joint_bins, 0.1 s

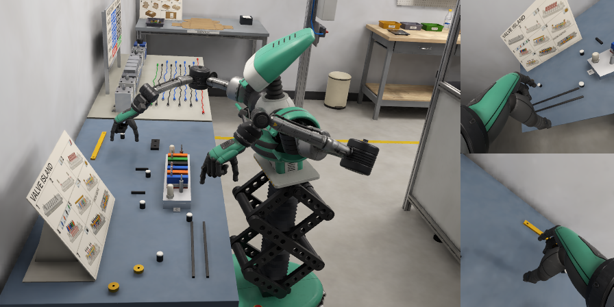R joints 105 52 -93 97 62 -72 63, 613 -222 75, -1 1 -100, 98 -20 -1, 59, tips 15 -3 124, 15 97 126, 7 44 74, -10 40 66, -22 39 60. L joints 79 114 -43 123 103 -73 16, 379 424 222, 0 0 -100, -100 -1 0, 59, tips 15 3 125, 15 -97 125, 6 -44 74, -10 -40 66, -21 -39 59. Torso joints 212. Base. Camera 713 1592 897, -27 -86 -44, -96 26 7

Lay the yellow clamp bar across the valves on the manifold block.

124 124 129 108 131 137 114 156 128 128 128 128 128 128 128 128 128 128 128 128 128 128 128 128 128 128 128 128 128 128 156 128 128 128 128 128 128 128 128 128 128 128 128 128 128 128 128 128 128 128
